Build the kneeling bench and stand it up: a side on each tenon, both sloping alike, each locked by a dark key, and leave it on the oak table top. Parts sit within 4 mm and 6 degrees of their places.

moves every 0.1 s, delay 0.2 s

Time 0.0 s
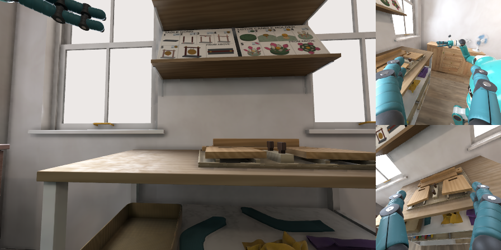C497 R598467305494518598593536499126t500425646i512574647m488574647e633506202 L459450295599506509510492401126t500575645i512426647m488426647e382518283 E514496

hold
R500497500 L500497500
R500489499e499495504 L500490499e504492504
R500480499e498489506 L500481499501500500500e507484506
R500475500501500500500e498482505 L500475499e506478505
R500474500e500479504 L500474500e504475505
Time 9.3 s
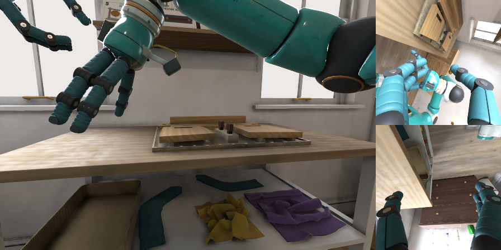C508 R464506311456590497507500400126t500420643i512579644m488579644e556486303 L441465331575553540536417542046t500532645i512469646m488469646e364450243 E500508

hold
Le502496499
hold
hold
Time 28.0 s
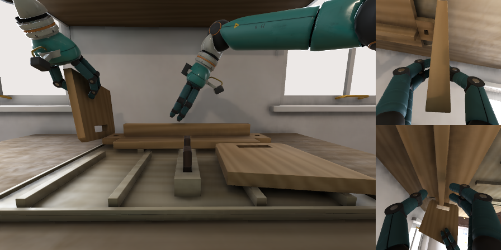C508 R491509366450585515500518402042t500470646i512529647m488529647e570471303 L427493359511576564401515499014t500516644i512485645m488485646e373449264 E500508

R499517499t500504499i500497499m500497499
R500514499t500509498i500493499m500493499
R500511500t500501500i500499500m500499500
R500508500t500505499i500496499m500496499
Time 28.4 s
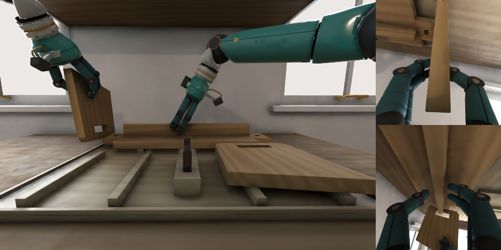C508 R491518366450585516500518402030t500477645i512524646m488524646e572476303 L427493359511576564401515499014t500516644i512485645m488485646e373449264 E500508

Rt500497501i500501501m500501501
hold
Rt500502501i500498501m500498501
Rt500511501i500490501m500488500
Ri500489501m500488500
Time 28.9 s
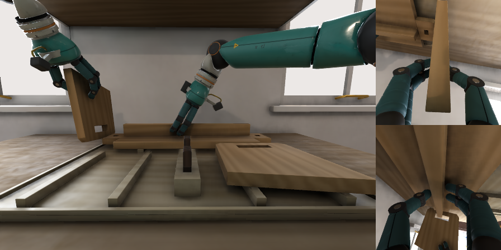C508 R491520366450585516500518402029t500477645i512522646m488523647e572477303 L427493359511576564401515499014t500516644i512485645m488485646e373449264 E500508

Rt500502499i500498499m500497499
Rt500507496i500494497m500495497
Rt500517491i500488494m500489494 Lm500519491
Rt500521489i500483493m500485493
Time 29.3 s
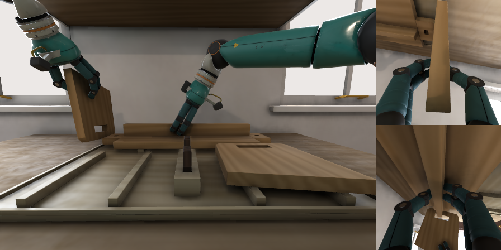C508 R491520366450585516500518402016t500483646i512517647m488516647e572477303 L427493359511576564401515499014t500516644i512485645m488485646e373449264 E500508

hold
Rt500521490i500482493m500484494
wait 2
R501499500501501501500 L500500499501500500500
R502497500501501502500 L500501499502500499500
R503495500501500503500 L500502498504500498500
